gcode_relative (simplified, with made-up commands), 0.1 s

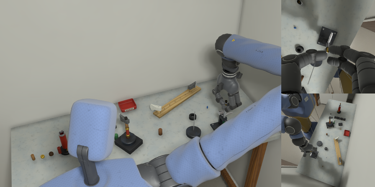R 444 -674 153, 0 0 -100, -97 -26 0, 0, tips 0 -13 158, 15 10 161, -15 8 159. Base. Camera -548 7 1211, 74 -21 -64, -32 -95 -5

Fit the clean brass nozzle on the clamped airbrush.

G91 G1 X0.0 Y0.0 Z0.0 A0.0 B0.0 C0.0 S7.9
M100 (thumb) 0.0 -2.4 -0.4
M100 (index) 0.0 2.1 0.1
M100 (middle) 0.0 2.2 0.0
